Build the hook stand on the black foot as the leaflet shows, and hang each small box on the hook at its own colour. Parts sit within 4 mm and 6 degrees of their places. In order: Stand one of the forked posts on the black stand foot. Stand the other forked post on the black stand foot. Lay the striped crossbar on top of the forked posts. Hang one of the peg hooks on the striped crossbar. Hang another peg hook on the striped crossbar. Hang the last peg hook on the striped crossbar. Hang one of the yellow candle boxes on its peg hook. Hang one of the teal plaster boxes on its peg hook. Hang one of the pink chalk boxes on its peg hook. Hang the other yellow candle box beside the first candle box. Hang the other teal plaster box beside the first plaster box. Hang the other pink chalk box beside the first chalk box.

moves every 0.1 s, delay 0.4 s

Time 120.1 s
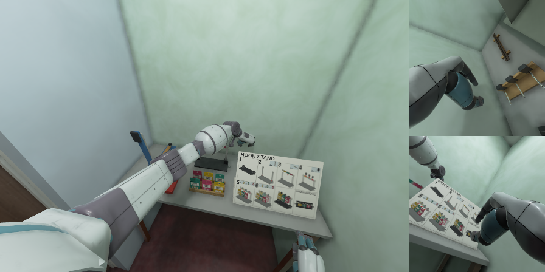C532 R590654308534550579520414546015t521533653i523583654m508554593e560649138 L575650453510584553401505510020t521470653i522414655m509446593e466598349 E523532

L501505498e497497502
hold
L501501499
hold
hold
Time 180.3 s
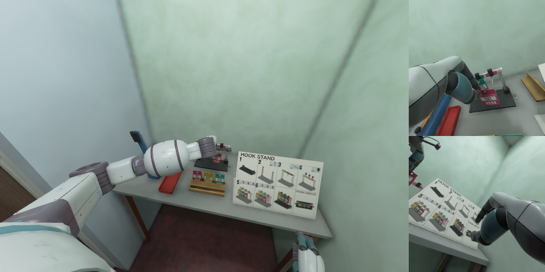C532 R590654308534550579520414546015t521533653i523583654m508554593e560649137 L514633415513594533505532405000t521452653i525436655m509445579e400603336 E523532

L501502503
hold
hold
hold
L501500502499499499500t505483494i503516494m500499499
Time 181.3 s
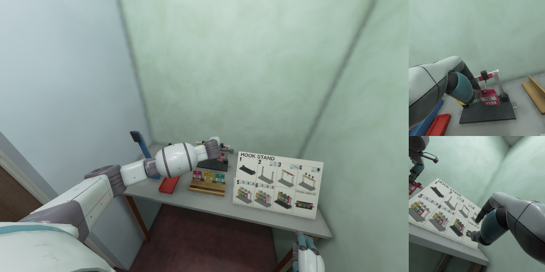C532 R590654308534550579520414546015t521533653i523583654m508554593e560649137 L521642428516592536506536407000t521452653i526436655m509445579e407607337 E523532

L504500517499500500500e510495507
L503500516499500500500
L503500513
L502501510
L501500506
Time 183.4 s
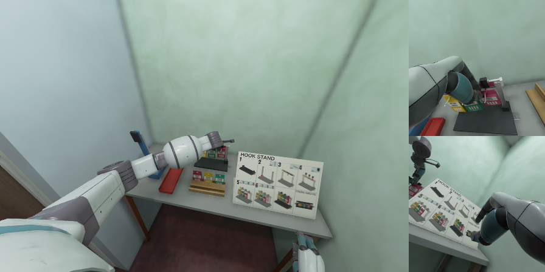C532 R590654308534550579520414546015t521533653i523583654m508554593e560649137 L523643441517594529512527405000t521456654i526437655m509444578e417606341 E523532

L500487499t500501500i499496499m500502509
L500487500t499499500m500502505
L500491500t500498500i500503500m500500503
L500495500i500503501m500499503
hold
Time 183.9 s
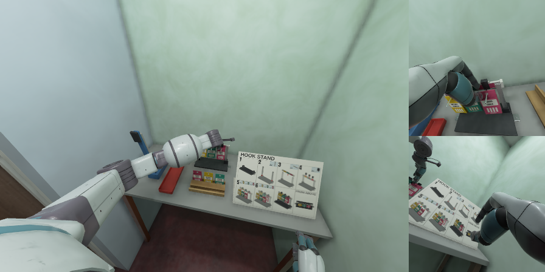C532 R590654308534550579520414546015t521533653i523583654m508554593e560649137 L523640441517594529512527405005t522459653i524423655m509446585e417605342 E523532

Lm500499502
L499499500
Lm500500501
hold
hold
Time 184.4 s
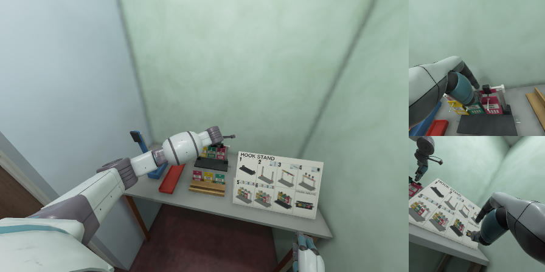C532 R590654308534550579520414546015t521533653i523583654m508554593e560649137 L523636441517594529512527405001t522458653i524426655m509446592e417603343 E523532

hold
hold
hold
hold
hold
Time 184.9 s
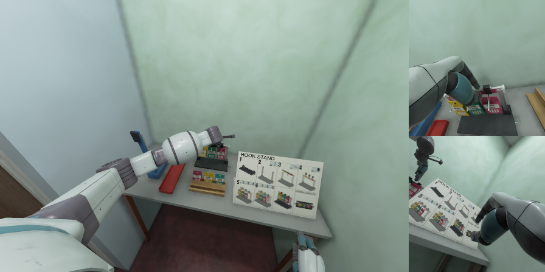C532 R590654308534550579520414546015t521533653i523583654m508554593e560649137 L523636441517594529512527405001t522458653i524427655m509446593e417603343 E523532

L496498492499500502500t500502500i500497499e495495501
L491496483499500504500t500506500i499494499e488494499
L485496470500501507500t500507500i499492500e481495495
L480502460499501509500e476497492
L477509456499501510500e475499490
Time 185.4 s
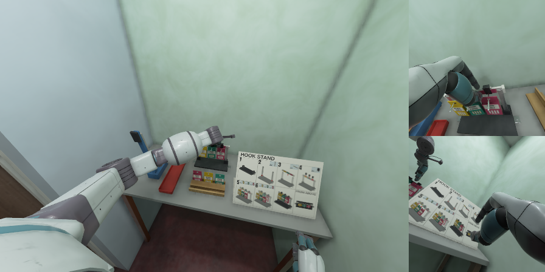C532 R590654308534550579520414546015t521533653i523583654m508554593e560649137 L523636441517594529512527405001t522458653i524427655m509446593e417603343 E523532

L477519456499501511500e476502489
L478526457498501511500e479504488
L479527460498501510500e481505488
L481526463499501509500e483505489
L484527467499501507500e487506490
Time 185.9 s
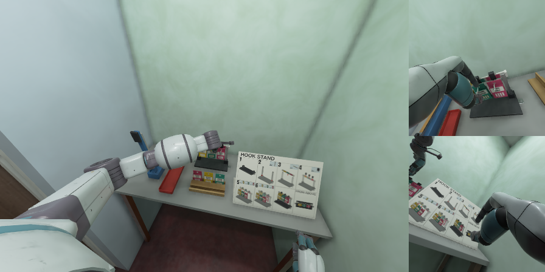C532 R590654308534550580520414546015t521533653i523583654m508554593e561649138 L514636425505596529507528404012t521464653i523419655m509446593e406601340 E523532

L488521477499501505500
L493516486499500503500
L497510494
L499504498
hold
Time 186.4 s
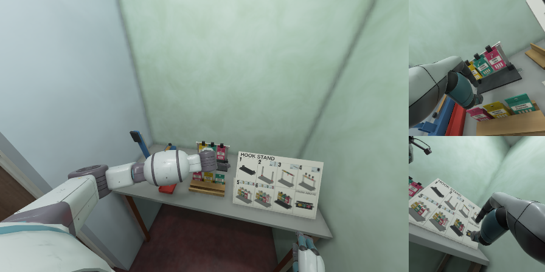C532 R590654308534550579520414546015t521533653i523583654m508554593e560649137 L503649403491596528500528404012t521465653i523419655m509446593e396604333 E523532

L500501500
hold
hold
L500500500
hold
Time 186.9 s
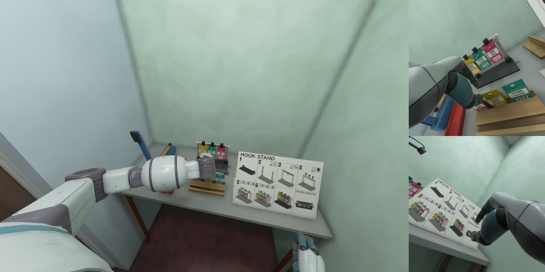C532 R590654308534550579520414546015t521533653i523583654m508554593e560649137 L501654399488596527500527404012t521465653i523419655m509446593e394605331 E523532

L500501500t500499500i500502500
L500505500t500496500i500505500
L500510500i500505500
L501512500499500501500t500496500i501506500
L501512500t500497500i501506500
L501508500t500497500i501506500
L500506499t500497500i501506500
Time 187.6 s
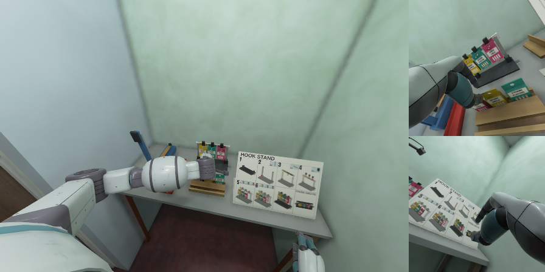C532 R590654308534550579520414546015t521533653i523583654m508554593e560649137 L501655399488596527500527404008t522463653i523422655m509446593e395606331 E523532

Lt500497500i501506500
Lt499497500i500506500
Lt499497501
Lt500496500
Lt500495500
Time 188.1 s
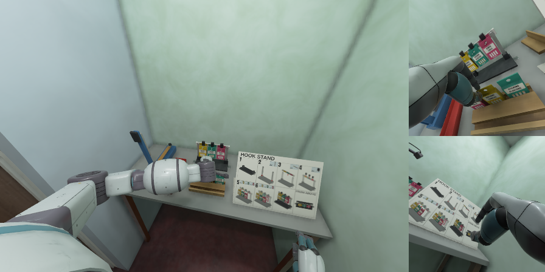C532 R590654308534550579520414546015t521533653i523583654m508554593e560649137 L501660399487596526500526404000t522458653i525430655m509446593e396608330 E523532

Lt501496499i501505499
L500498500t501491497i502512496m500500497
L500490500t502485494i504519493m500501496
L500480501t502482493e497490504
L500468503t502478493i502516493m500500496e497485507
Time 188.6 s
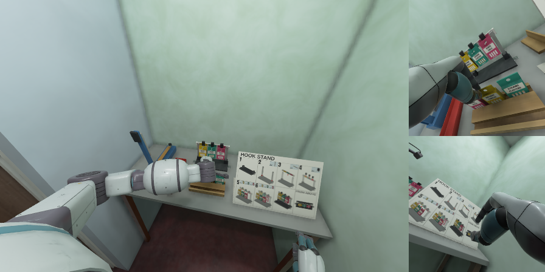C532 R590654308534550579520414546015t521533653i523583654m508554593e560649137 L501660399487596526500526404000t521454654i525434655m509446593e396608330 E523532

L499460507501500500500m500500496e498484508
L497468522502500500500t502479493m500500496e498487508
L493479540503501499500m500500496e499488507
L485491548504501499500e494489503
L478496549505500498500t504481494i502518493m500500496e490490499
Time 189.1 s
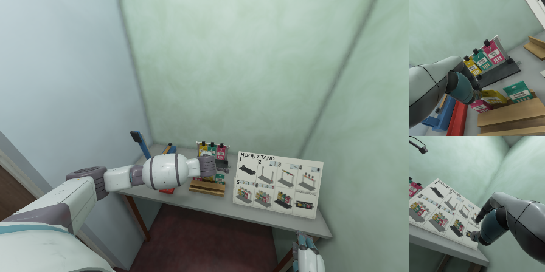C532 R590654309534550580520413546015t521533653i523583654m508554593e561649138 L501650400488596527499527404000t521455653i528440654m509446587e395604332 E523532

L476500546505500498500e490492498
L479500541504501498500m500499497
L486500531503501499500
L494501521t509484494i497516493m500498498
L499501511t506498500i494498500m500499501
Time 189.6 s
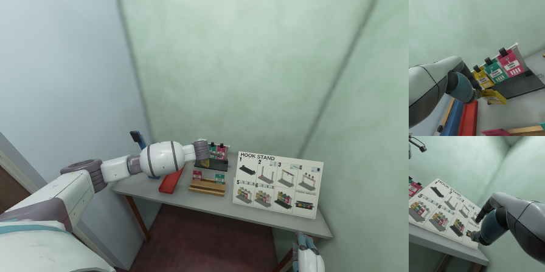C532 R590654308534550579520414546015t521533653i523583654m508554593e560649137 L494642422489594532500533405000t521452653i530438655m509446582e393598335 E523532

Lm500500505
L500500500t510496500i500501500m500501506
Li499500500m500501505
Lt511483495i503516493m500500499
hold
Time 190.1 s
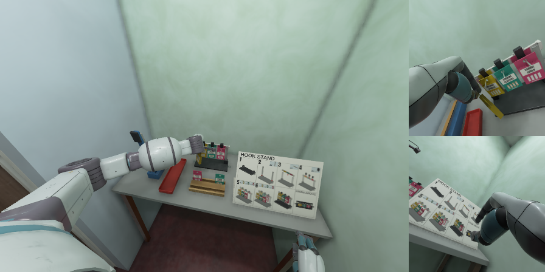C532 R590654308534550579520414546015t521533653i523583654m508554593e560649137 L489642434490593535499535406000t512450651i526441653m509445580e392596335 E523532

Lm500500496
Lt511497500i500499500m500499498
Lt511498501i500498501m500500502
Lt511496500i500501500m500500505
Lt511491498i502510496m500500501
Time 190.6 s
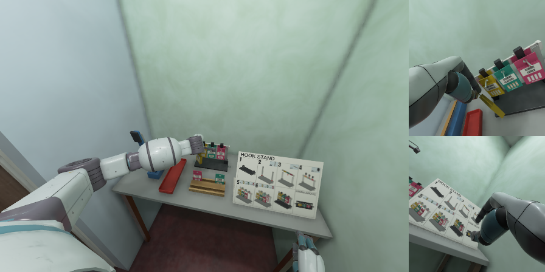C532 R590654308534550579520414546015t521533653i523583654m508554593e560649137 L489642435490593536499536407000t511449651i526442653m509445583e392596335 E523532

Lt510492499i501509497m500500497
Lt510493499i501507497
Lt510494499i500506498m500500496
Lt510495499i501505498m500499497
hold
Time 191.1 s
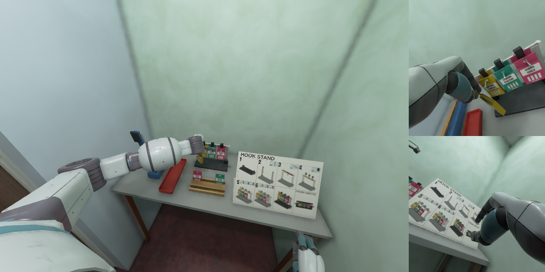C532 R590654308534550579520414546015t521533653i523583654m508554593e560649137 L489642434490593536499536407000t512449652i527441654m509445584e392596335 E523532

Lt510495500m500499500
Li500504499m500500501
hold
Lt509496500m500501501
Lm500501501
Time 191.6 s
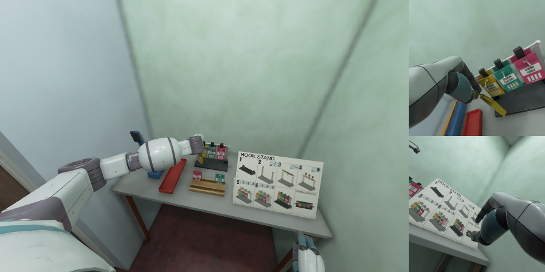C532 R590654308534550579520414546015t521533653i523583654m508554593e560649137 L489642434490593536499536407000t512450652i527440654m509444579e392596335 E523532

hold
Lm500500501
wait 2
L503504496499498500500
L506510491498496499500
L511518484497493499500
L513522480496491499500
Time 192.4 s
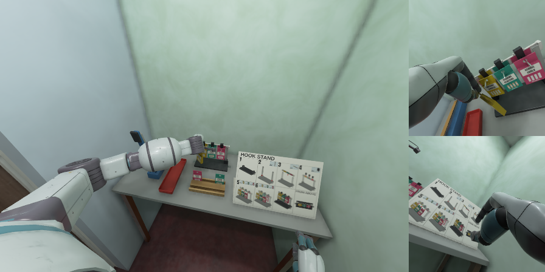C532 R590654308534550579520414546015t521533653i523583654m508554593e560649137 L489642434490593536499536407000t512450652i526440654m509445581e392596335 E523532

L516524478495490499500e521516503
L514524479495491500500e520514502
L510521484496493500500e516512500
L506518491498496500500e511510499
L502515496e506507499
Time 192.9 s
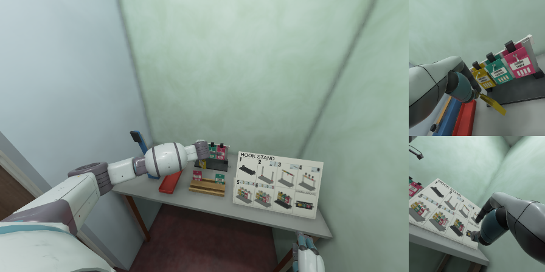C532 R590654308534550579520414546015t521533653i523583654m508554593e560649137 L493651427489595530510531405000t512450652i526440654m509445581e397602335 E523532

L501512498
L500505500
L500502501
L500501500
hold
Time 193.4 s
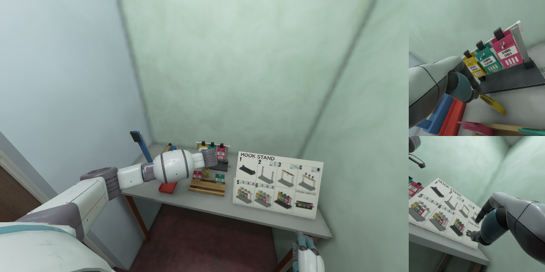C532 R590654308534550579520414546015t521533653i523583654m508554593e560649137 L497661421486596524518527405000t512450652i526440654m509445581e404608335 E523532

L500500500
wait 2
Lt507497500i500503499
Lt502499500i500501500
Lt500501500i500499500
hold
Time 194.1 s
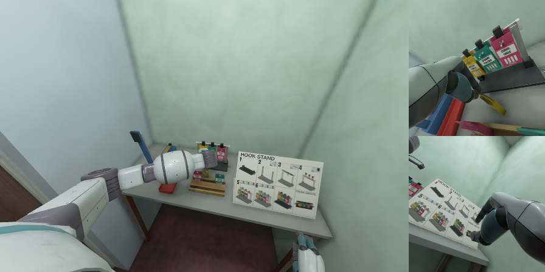C532 R590654308534550579520414546015t521533653i523583654m508554593e560649137 L497662421486596524518527405000t512450652i526440654m509445581e404608335 E523532

Lt502501500
Lt502501500i499496501
Lt502502500i499491502
Lt506506500i498482502m500501503
Lt510511501i497477500m500501507
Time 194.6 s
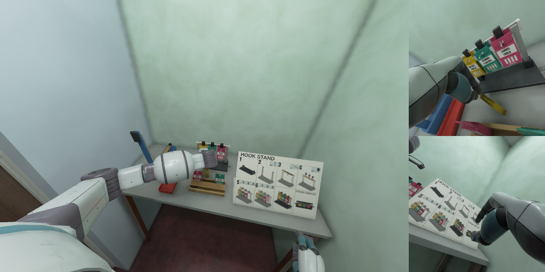C532 R590654308534550579520414546015t521533653i523583654m508554593e560649137 L497662421486596524518527405000t510452652i527442653m509445581e404608335 E523532

Lt510510501i497480498m500500508
Lt505504501i498494500m500500507
Lt502499500i500502501
Lt500497500m500500503
Li500503500
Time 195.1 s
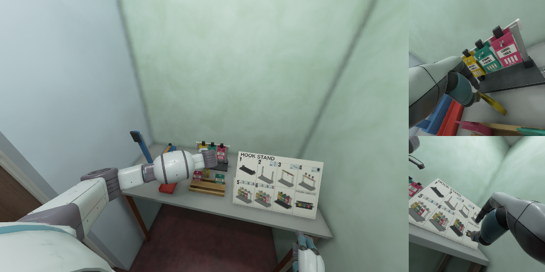C532 R590654308534550579520414546015t521533653i523583654m508554593e560649137 L497662421486596524518527405005t518460652i524424654m509446586e404608335 E523532

hold
hold
hold
hold
hold
hold
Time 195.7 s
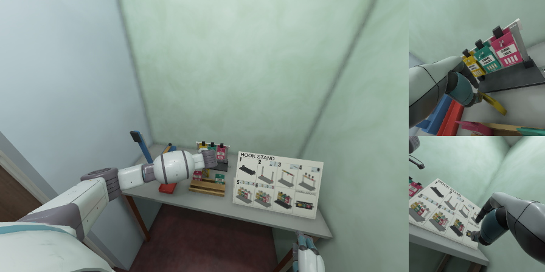C532 R590654308534550579520414546015t521533653i523583654m508554593e560649137 L497662421486596524518527405005t521460653i523423655m509446592e404608335 E523532

L500500499500503500500t500504500i499497500
L499500498500506500500
L498500498500511500500i500497500
L499500498500515500500
L499500498500517499500
L500500498500518499500e476485495
L500500499500519499500
L500500500500519499500
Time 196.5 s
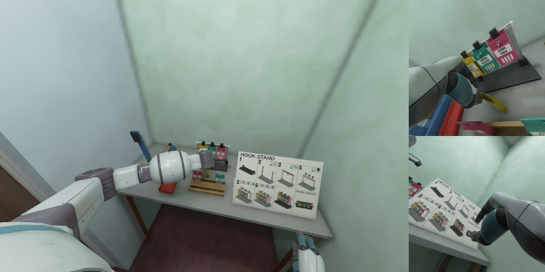C532 R590654308534550580520414546015t521533653i523583654m508554593e560649137 L497662420489596526507527404011t521464653i523420655m509446593e400607334 E523532

L500501499500519499500
L501500499500519499500
L501500500500518499500
L500500500500516499500
L500500500500512499500
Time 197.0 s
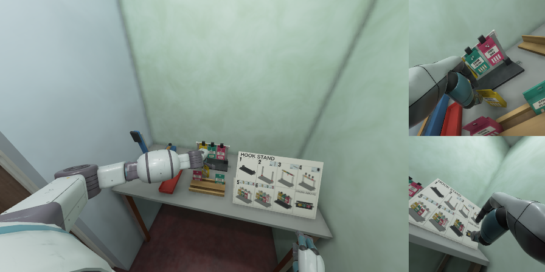C532 R590654308534550580520414546015t521533653i523583654m508554593e560649137 L498662420498596528475526407011t521464653i523420655m509446593e389600331 E523532

L500500500500508499500
hold
L500500500500502500500
hold
hold
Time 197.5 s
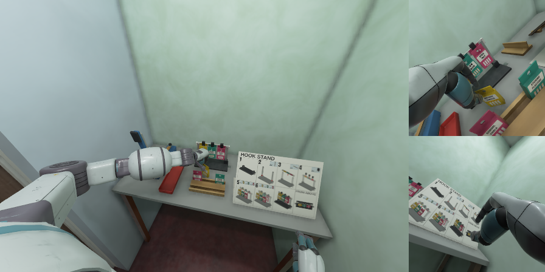C532 R590654308534550580520414546015t521533653i523583654m508554593e560649137 L498662419506596528451527417011t521464653i523420655m509446593e382594329 E523532

hold
L500500500499500500500t501497500i500503500
L499500500499501500500t500495500i500504500
Li500504500
L500501500t500496500i500505500
Lt500497500i500505500
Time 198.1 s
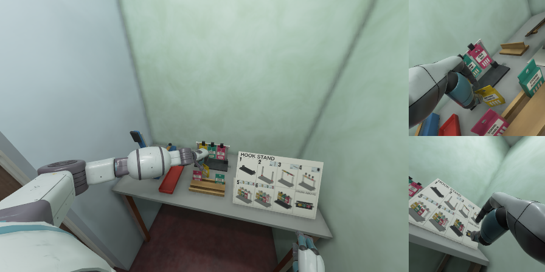C532 R590654308534550579520414546015t521533653i523583654m508554593e560649137 L498662419507596527448527419011t521464653i523420655m509446593e382593329 E523532

Lt500497500i500505500
Lt500497500i501505500
Lt500496500i501505500
Lt500496500i501505500
Lt500496500i500505500
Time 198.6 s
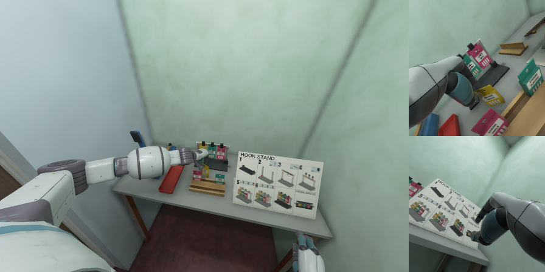C532 R590654308534550579520414546015t521533653i523583654m508554593e560649137 L498662419507596527448526419001t521458653i524427655m509446593e382593330 E523532

Lt500496500
Lt500499500i500503499
L500498500t500495498i501507497m500500498
L499491500t501491497i502510496m500501496e498493502
L499482501500498499500t501490496e497490503
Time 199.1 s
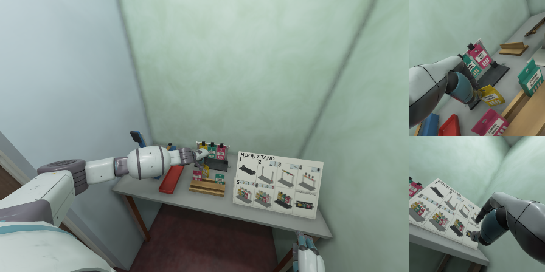C532 R590654308534550579520414546015t521533653i523583654m508554593e560649137 L498662419507596527448526419000t521453653i525433656m509446593e382593330 E523532

L496478504501492499500t501490497i501510497m500500496
L493479506501486499500i501510497m500500496
L492479507502482499500m500500496
L491480508503480499500m500500496
L491482509503480499500
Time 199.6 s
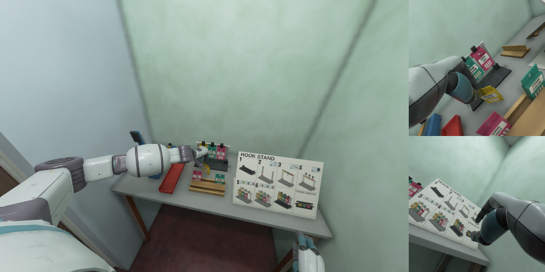C532 R590654308534550579520414546015t521533653i523583654m508554593e560649137 L498657420507596527450527418000t521452653i525435655m509447589e381591330 E523532

L491484512503481499500m500500496
L491487516503482499500
L491490520503483500500e518505509
L495495520502488501500t502490497m500499498e516502509
L499497518
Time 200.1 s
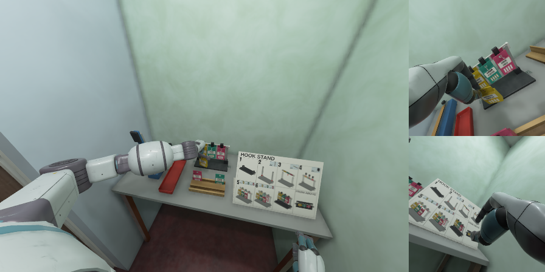C532 R590654308534550579520414546015t521533653i523583654m508554593e560649137 L493646424500595532480532407000t521453653i525435655m509446583e383593331 E523532

L500501511500498500500
L499500505
L500499501
hold
hold
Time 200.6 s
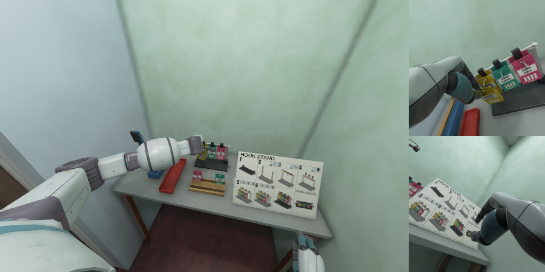C532 R590655308534550579520414546015t521533653i523583654m508554593e560649137 L490643434494594534500534406000t521453653i525435655m509445579e390595335 E523532

hold
L500501503498499500500
L501501506496499499500
L502500509494499499500
L503499511493498499500
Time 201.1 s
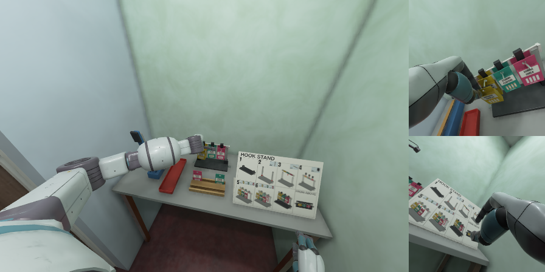C532 R590654308534550579520414546015t521533653i523583654m508554593e560649138 L490643435494594535500535406000t521453653i525435655m509445579e391596335 E523532

L503499512494499500500
L502500509496500500500
L501500505498500500500
hold
hold
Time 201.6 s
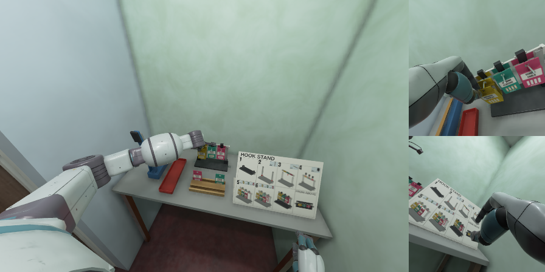C532 R590654308534550579520414546015t521533653i523583654m508554593e560649138 L490643438494596527503527404000t521453653i525435655m509445579e395595337 E523532

hold
hold
L499500500t501492498i501507498m500499500
Lt500497499i500502499
Lt500501500i500500499m500501500
Li500499500m500501500
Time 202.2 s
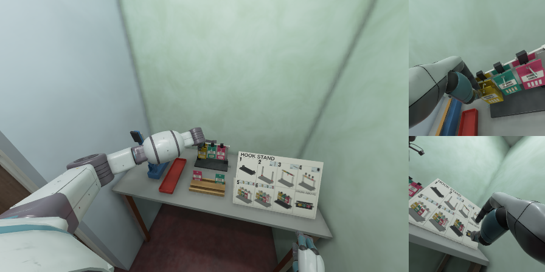C532 R590654308534550579520414546015t521533653i523583654m508554593e560649138 L491643440494597523503523403000t521453653i525435655m509445579e397595339 E523532

L500499500t500501500
L500498500i500499500
L500495500t501503500i500497500
L500492500t501505499i499493499m500500504
L500489500t500504500m500500507
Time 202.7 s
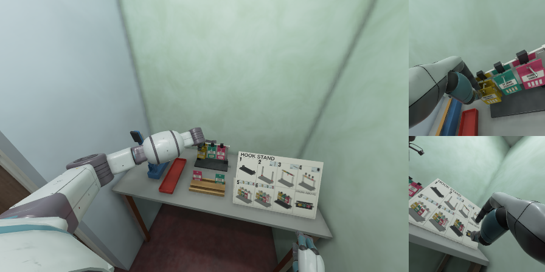C532 R590654308534550579520414546015t521533653i523583654m508554593e560649138 L491643440494597523503523403000t521454653i525433655m509445579e397595339 E523532

L499487499t500501500i499496500
L500488499m500503505
L500491500t500498500m500502505
L501495500m500501504
L500497501
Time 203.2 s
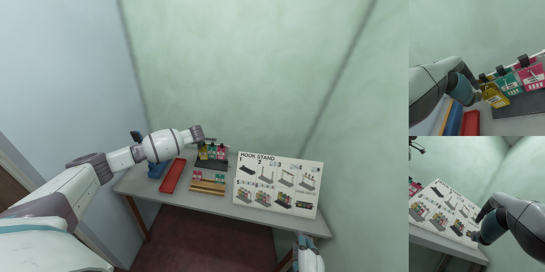C532 R590654308534550579520414546015t521533653i523583654m508554593e560649138 L491639440494597523503523403002t521459653i524427654m509446584e397594339 E523532

Lm500499502
L500499500m500499502
hold
Lm500499502
hold
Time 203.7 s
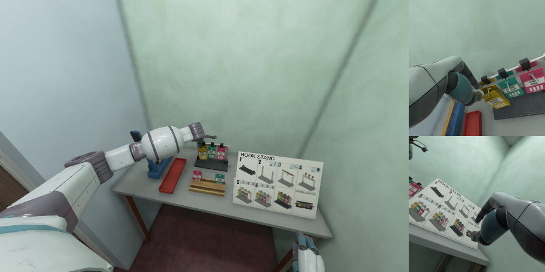C532 R590654308534550579520414546015t521533653i523583654m508554593e560649138 L491636440494597523503523403000t521457653i524427655m509447590e397592340 E523532

hold
hold
hold
hold
hold
